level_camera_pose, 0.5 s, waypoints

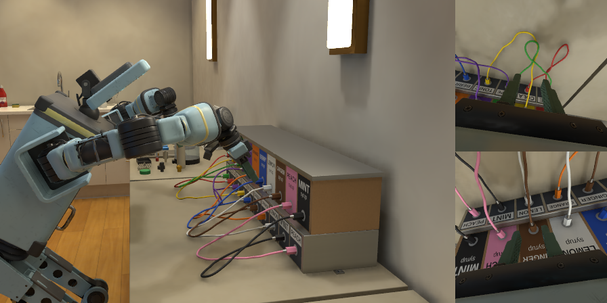R 75 342 1387, 50 86 11, -23 0 97, 38. L -208 327 1916, 26 96 5, -21 0 98, 38. Base. Camera 557, 0 19 98, 100 1 0
R519585597550586511477500597038 L448582729526596505479500598038 B500500500

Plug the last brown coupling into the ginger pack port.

R494575591550586511477500597038
